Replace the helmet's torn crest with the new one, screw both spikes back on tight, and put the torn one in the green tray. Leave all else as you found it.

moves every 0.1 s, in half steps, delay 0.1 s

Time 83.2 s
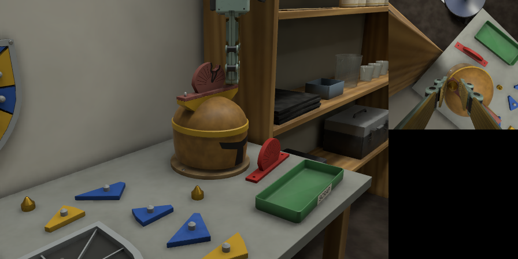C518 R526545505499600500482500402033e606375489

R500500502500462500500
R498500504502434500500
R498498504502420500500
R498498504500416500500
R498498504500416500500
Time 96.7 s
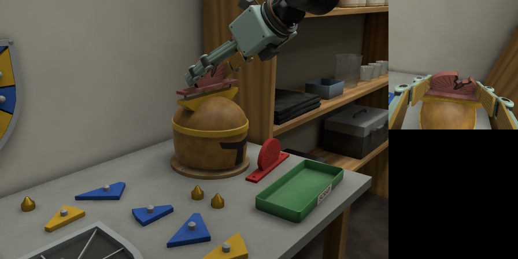C518 R509541490442557558571500571117e599381447

R500466500
R488464497
R463464491
R430474484
R395494476
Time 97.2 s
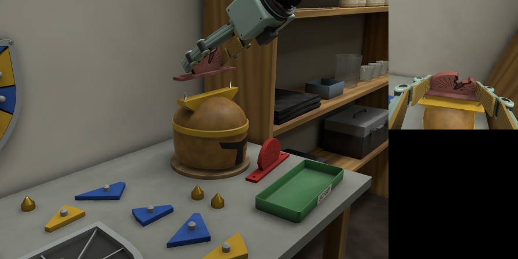C518 R506533489442557558571500571118e603377447

R373506470
R364508466
R364508466501496506500
R364510468
R367524470
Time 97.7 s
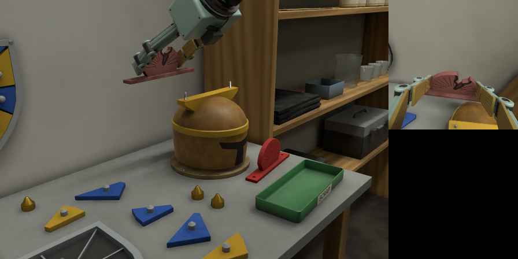C518 R475533481445559559572498569118e593390443

R373542472
R391570478
R420602485
R453624492
R482636498
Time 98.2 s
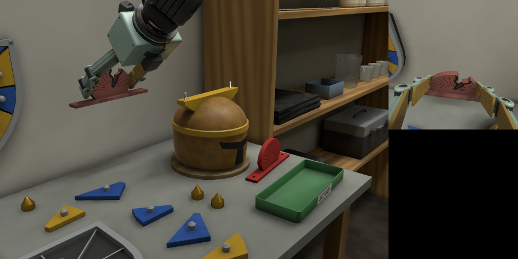C518 R446548474445559559573498569118e577417439

R498634500
R502622502
R502600500
R502572502
R502540500
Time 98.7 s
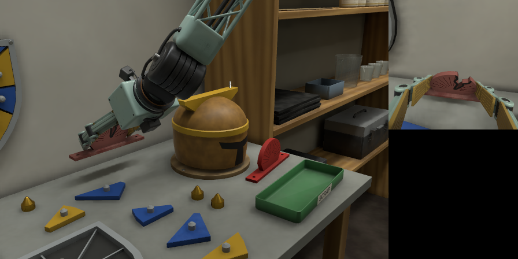C518 R443580474442557559571500570118e568443438

R500516500
hold
hold
R502518502
R502536502
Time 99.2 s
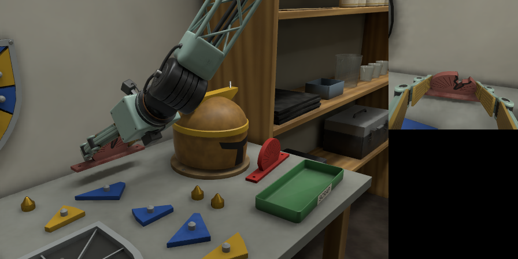C518 R443585474442557558571500571118e567447438

R500546500
R502544500500498500500
R502534500
R500524500
R500512500
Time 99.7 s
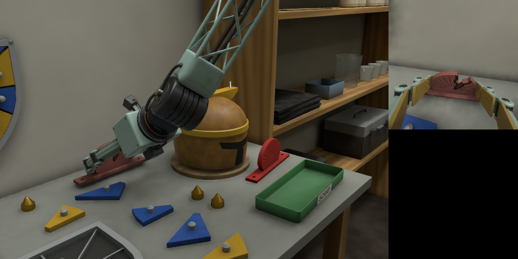C518 R443595474442557558571500571118e565455438

hold
hold
hold
R500502500500500500520
hold
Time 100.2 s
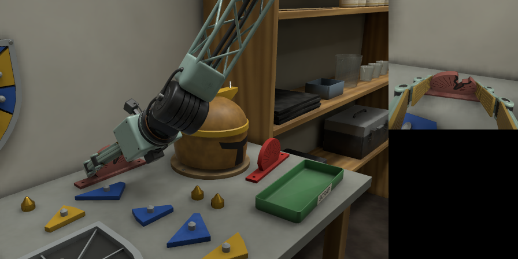C518 R443596474442557558570500571118e565455438

hold
hold
R500496500
R504482496
R509464489
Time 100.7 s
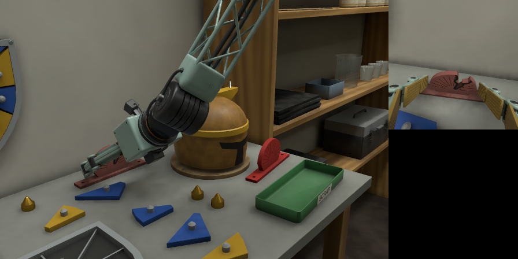C518 R443596474442557558570500571138e565455438

R516442482
R520428482
R518416482
R516416482
R513434487
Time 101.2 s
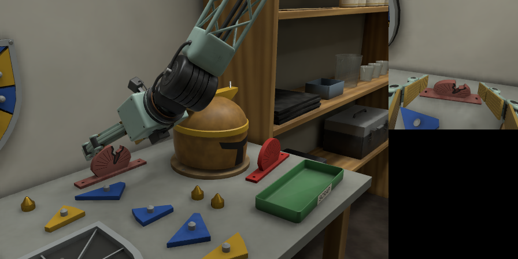C518 R447581470441557557570500572138e569440436

R511452491
R506476495
hold
R498500500500502500500
hold
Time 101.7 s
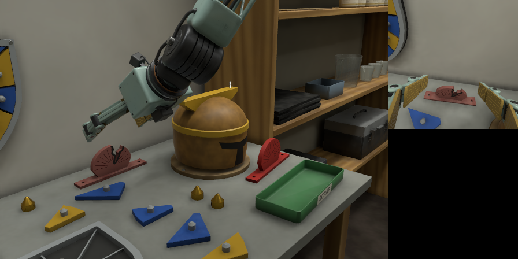C518 R450570468442558557570500571138e573431434

R500494500500500500460
R500476500500500500460
R500452502500500500460
R502420502
R507400505498504498460
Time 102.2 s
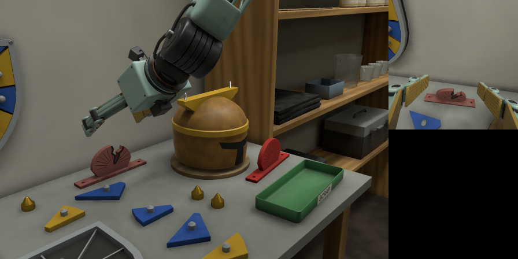C518 R449565468441557557570500571128e574427435

R530394519492512497460
R560410539485520493460
R590442556479528492460
R608474564475536490466
R618492561473540488500
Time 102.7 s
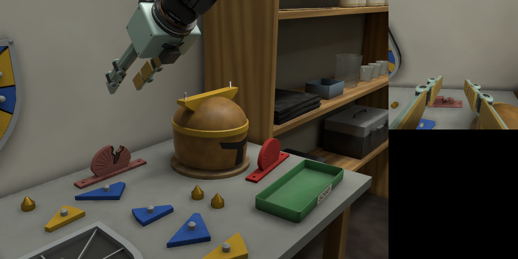C518 R461542475450564558578505562056e584403440

R624494557471542489500
R629490546469542489500
R632490540467544489500
R633486530467544489500
R634482520467546489500
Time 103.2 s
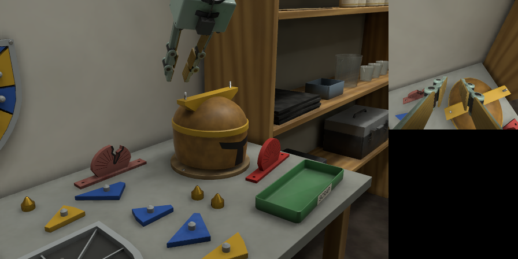C518 R497539489475583550596513526036e599380455

R633478510465548489500
R633476502463548491500
R634470492461550494500
R631466482461552494500
R624462474461554494500
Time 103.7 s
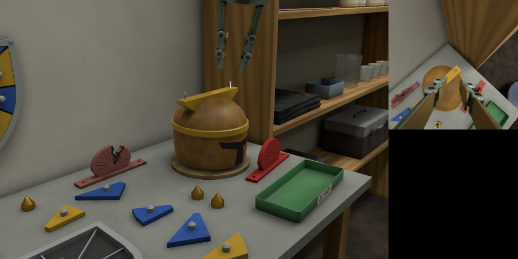C518 R532532490493596529598513482036e618361467

R616466469461552496500
R602496468463548495500
R582538472469540495500
R543588484480524496500
R510620495
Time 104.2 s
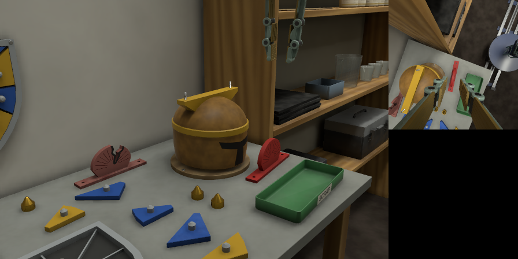C518 R557532483498600502582503443036e627354475

R486636501
R480632502
R480616504
R480602504
R484574501
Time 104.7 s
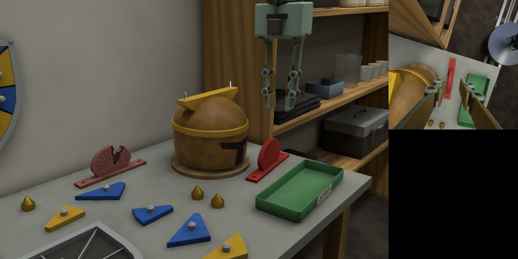C518 R554565483501600499581499442036e603376478

R490548501
R496522500
R498508500
hold
hold
